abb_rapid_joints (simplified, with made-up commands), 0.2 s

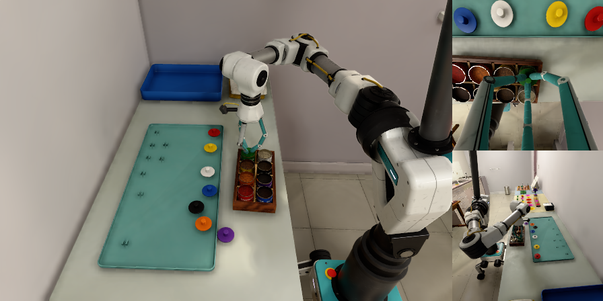R joints 109 73 -84 124 -84 100 -9, 429 -279 68, -2 -3 -100, -50 -86 3, 8, tips 0 -9 198, 10 5 199, -10 6 199. Torso joints 169. Base. Camera 482 488 753, 2 -74 -67, -100 -3 0
MoveAbsJ [109.4,73.0,-84.3,123.6,-83.6,99.9,-8.7], v10, fine, tool0;
g_MoveTo 8.2;
Set_thumb [0.0,-8.6,198.1];
Set_index [9.5,5.5,199.3];
Set_middle [-10.0,6.3,199.4];
Set_torso [169.2];
Set_base [0.0,0.0,0.0];

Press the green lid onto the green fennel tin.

MoveAbsJ [108.0,73.3,-84.9,123.8,-84.9,98.5,-9.0], v30, fine, tool0;
g_MoveTo 22.5;
Set_thumb [0.0,9.4,191.0];
Set_index [-20.3,-8.8,185.5];
Set_middle [19.6,-9.3,185.5];
Set_base [0.0,-0.1,0.0];
